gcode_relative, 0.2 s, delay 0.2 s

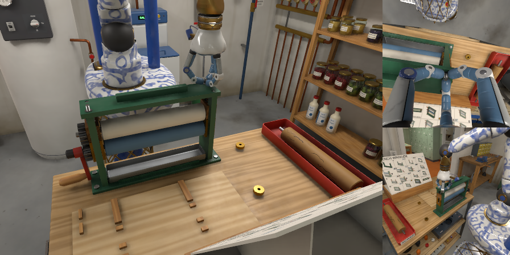R 398 174 236, 0 -1 -100, 35 94 -1, 10, tips 0 -13 132, 11 6 132, -11 6 132. Base. Camera 987 -125 519, -77 34 -54, 39 92 2

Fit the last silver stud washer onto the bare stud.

G91 G1 X0.0 Y0.0 Z0.0 A0.0 B0.0 C0.0 S9.3
M100 (thumb) 0.0 -2.9 0.6
M100 (index) 3.0 1.9 1.8
M100 (middle) -2.9 2.3 1.7
